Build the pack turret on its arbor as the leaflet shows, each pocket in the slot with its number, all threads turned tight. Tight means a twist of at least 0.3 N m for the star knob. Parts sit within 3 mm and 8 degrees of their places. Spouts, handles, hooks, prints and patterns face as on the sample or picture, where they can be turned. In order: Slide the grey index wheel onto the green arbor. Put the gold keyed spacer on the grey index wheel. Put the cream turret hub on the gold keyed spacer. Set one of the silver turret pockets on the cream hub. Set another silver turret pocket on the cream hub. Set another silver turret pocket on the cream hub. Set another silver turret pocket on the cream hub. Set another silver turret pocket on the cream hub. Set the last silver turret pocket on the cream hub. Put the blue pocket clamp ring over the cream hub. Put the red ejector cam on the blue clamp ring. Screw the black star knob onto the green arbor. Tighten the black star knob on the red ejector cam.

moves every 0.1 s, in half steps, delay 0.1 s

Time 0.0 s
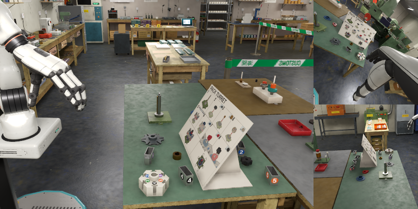C522 R420573441500600500600500498136t521485675i530648677m506649678r482650673l460647646e335513526

hold
Ri499500500m500498500
Ri497500500m500473498r500485502l500497502
Ri494500500m501437479r501441491l502469509
Ri493500499m502422446r502416458l509424494
Rm503444439r503429424l511413454
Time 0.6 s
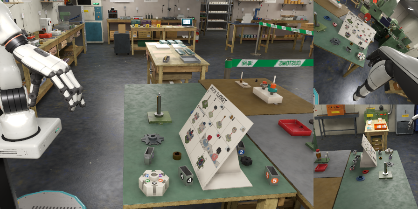C522 R420573441500600500600500498118t521485675i525648677m506601667r483609671l461627654e335513526

Rm502477456r501467433l506445432
Rr501494465l502484452
Rm500498491l499503479
Rm500500494r501500498l501502495
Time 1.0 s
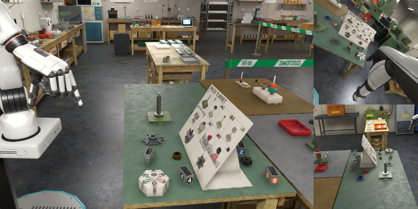C522 R420573441500600500600500498097t521484675i522643678m509562611r485557596l469554591e335513526

R500494500m500500495l501501496
R500482500l501500498e500484500
R500468502l500500498e500466500
R500454502e500458500
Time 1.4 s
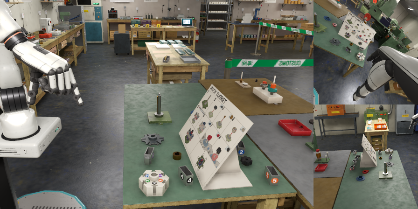C522 R420570441500600500600500498097t521484675i522643678m509562606r486557594l470556586e335512526

R498448500e500458500
R498450500e500458500
R500456500l501500500e500458500
R500460500e500460500
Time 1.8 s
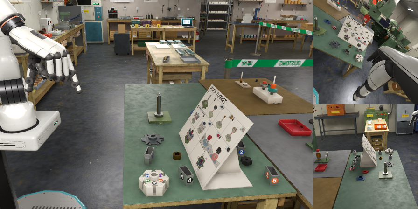C522 R420559441500600500600500498097t521484675i522643678m509562605r486557594l469556585e335502526

R500460500e500460500
R500462502e500460500
R500466502e500458500
R500478500e500466500
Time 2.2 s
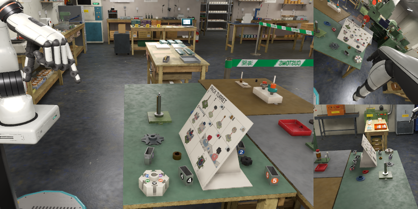C522 R420551441500600500600500498097t521484675i522643678m509562605r486557594l470556585e335493526

hold
hold
hold
hold
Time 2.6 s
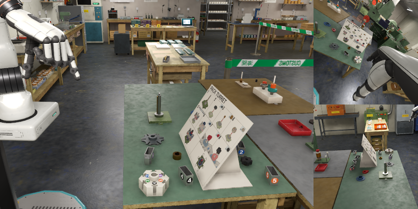C522 R420549441500600500600500498097t521484675i522643678m509562605r486557594l470556585e335489526

hold
R507506508500502500500t500505501i499497500
R515516517500504500500t500510501i499491500
R530532534502510500500t500514501i500492500
R547546549504516500500t500513500i500494498
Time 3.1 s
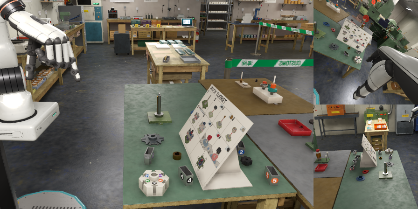C522 R421550442500600500600500497091t521487676i521639679m509562605r486557594l470556585e334489526

R560562562504524498500t500512500i500493499
R567568568506530498500t500513500i500489500
R567570572506534496500t500513500i500487500
R565566568506534494500t500512500i500488500
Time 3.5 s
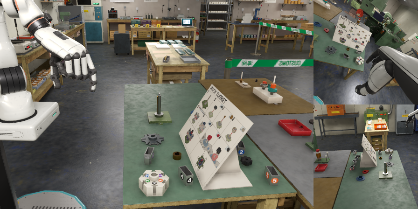C522 R434564455499600505598502479067t522506677i521627678m509562605r486557594l470556585e331490529

R558560562506534494500t500510499i500489495
R554554557506532494500t500509494i500489488
R548550553506530494500t500509489i500494493
R543544545504528494500t500505497i500497501r500501499l500500499
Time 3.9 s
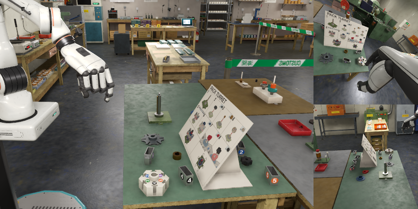C522 R446576467503600508591501458046t522519676i521612675m509562605r486557594l470556585e329490528

R541542541504526494500t500509505i501489502m500500497r500501497l500500497
R539542542504526494500t500494507i500499496m501500500r500500499l501500500
R537538540504524496500t500497498m500500501r500500501l500500501
R537540542504524496500t500497492
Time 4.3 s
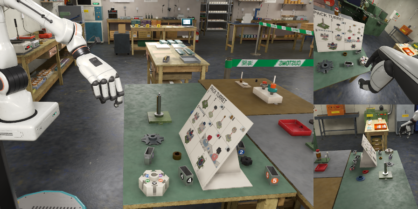C522 R457587478509599511578500438032t521528675i522601670m509562604r486557592l470556583e332489525

R537538540504526494500t500509493i501496500m500500499r500500499l500500499
R539540542504526494500t499501495i500500499m500500501r500499500l501500500
R541542543504528494500t500500497i500501500m500500501r500499500
R543546545504528494500m500500501r500500501
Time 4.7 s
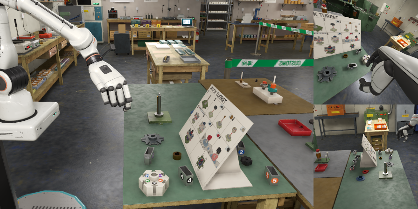C522 R464595486513598511567500426033t522528668i522604667m509562605r486557593l469556584e340489522

R547552551503530492500
R552558557503534492500
R560564564503536492500
R563568568503536492500
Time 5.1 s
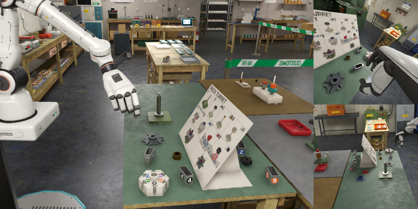C522 R477608499521597509546499411036t522527665i521607667m509562606r486557594l470556585e356491522

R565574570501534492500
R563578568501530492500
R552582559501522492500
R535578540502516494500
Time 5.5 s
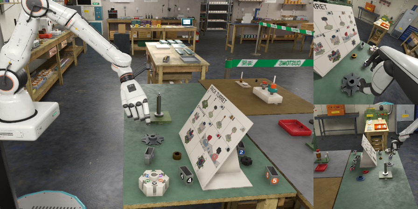C522 R491624514528596504521498402036t522527665i521607667m509562606r486557594l470556585e381501530

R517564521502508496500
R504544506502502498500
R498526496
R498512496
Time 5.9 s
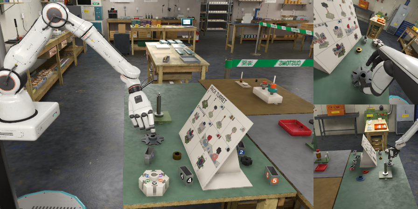C522 R497639520530595502513498401036t522527665i521607667m509562606r486557594l470556585e393510535

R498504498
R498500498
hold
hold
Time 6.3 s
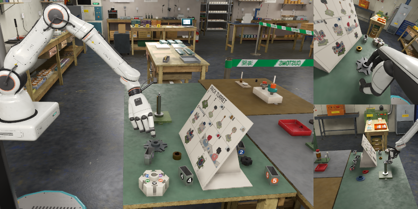C522 R497641519531595502513498401036t522527665i521607667m509562606r486557594l470556585e394511535

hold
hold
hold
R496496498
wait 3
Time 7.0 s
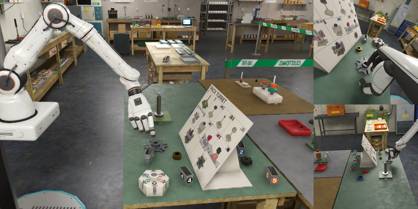C522 R497641519531595502513498401036t522527665i521607667m509562606r486557594l470556585e394511535

R499492490500508500500
R503484480500520500500
R508474469500540500500
R509470459500558500500
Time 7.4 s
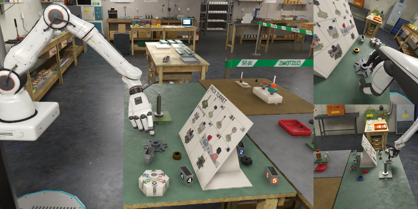C522 R497639516531595499502498400036t522527665i521607667m509562606r486557594l470556585e394511535

R511470455500568500500
R509478457500566500500
R508498463500552500500
R504520474500532500500
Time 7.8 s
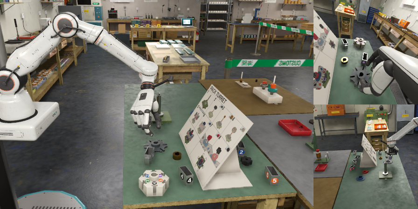C522 R500633506527595485455499410036t522527665i521607667m509562606r486557594l470556585e403520534

R501534486498516500500
R500536494
R500524498500500500500
R498512498
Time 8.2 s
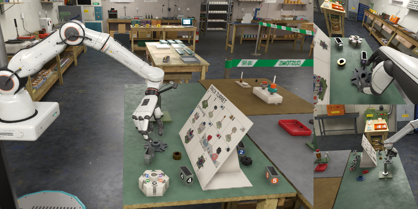C522 R500640504525595481446498416036t522527665i521607667m509562606r486557594l470556585e409528534

R498504498
hold
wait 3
R498506498t501504491i501495491
R498516498
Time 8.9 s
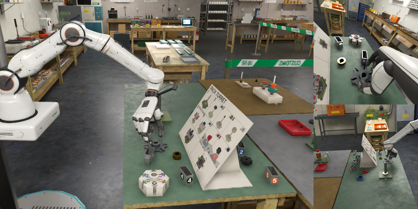C522 R500641504525595482446498416036t522527665i521607667m509562606r486557594l470556585e410529534

R500524498500498500500t501504491i501496492
R500528498t500501501i500499500m500500499r500500499
R498528498t501507500i501494499m500500496r500501497l500500497
R498522500t500501500i500500499m500500499r500501500l500499500
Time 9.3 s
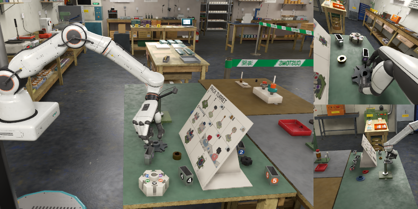C522 R500646503525595482447498415029t523531656i523601658m509562606r486557594l470556585e412531534

R498512500t500504499i501495497m500500498r500501498l500500499
R496508498t500498497i500503499m500500502r500500502l500500502
R498504498t500498498
R498502498t500497498
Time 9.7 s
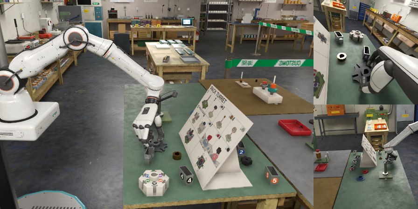C522 R500650503525595482447498415024t523534656i524597656m509562604r486558592l470555584e413533534

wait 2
Rt500500501
hold
R498500500
R498504498t500501500
R498506498
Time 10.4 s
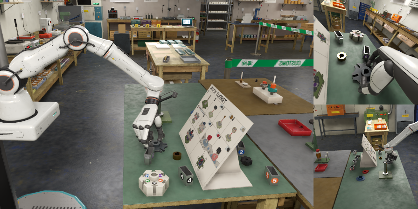C522 R500651503525595482447498415027t523532655i524601656m509562605r486557594l469555585e413533534

R498498498
hold
hold
hold
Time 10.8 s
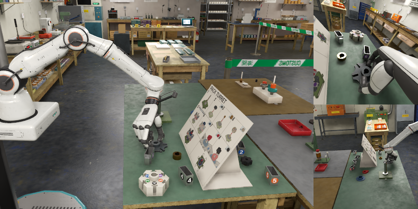C522 R500651503525595482447498415027t523533654i524601656m509562605r486557594l469555585e413533534

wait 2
R498500498t501506500i500496500
R498504498i500495500
Rt500501500
Ri501495500
Ri501495500
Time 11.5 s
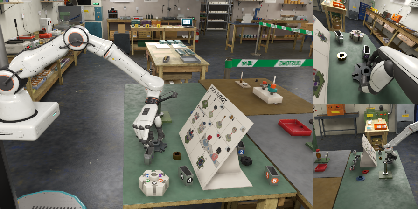C522 R501651504525595482447498415022t524536654i524597656m509562605r486557594l469555585e413534534

Ri500500501
Rt500507499i500495498m500500498r500500498l501500498
Rt501515496i502489495m500499495r500500496l501500496
Rt502520494i503484492r500500496
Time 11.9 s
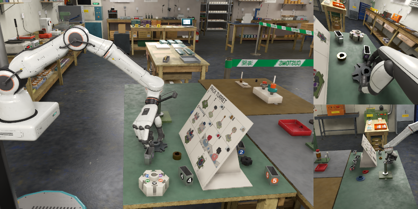C522 R501651503525595482447498415021t524536654i524594656m509562604r486557593l470556584e413534534

Rm500500495r500500496l501501496
Rt502519495i503483493m500500495r500500496l501501496
Rr500500496
Rt501519494m500500496r500501496l500501497
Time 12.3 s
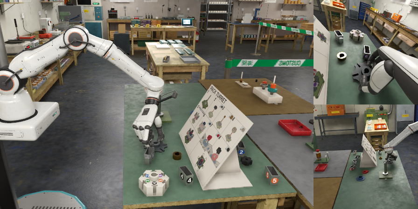C522 R501651503525595482447498415019t524537654i525594656m509561597r486557588l470557579e413534534

Rm500500496r500501496l500501497
hold
Rm500501496r499501496l500501497
hold
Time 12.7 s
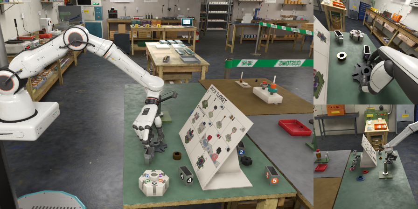C522 R501651503525595482447498415018t524538654i525594656m509561593r486558584l470558575e413534534

R498500500
R498490500m500502498r500502498l500501498
R498478502500498500500
R499452512500486500500
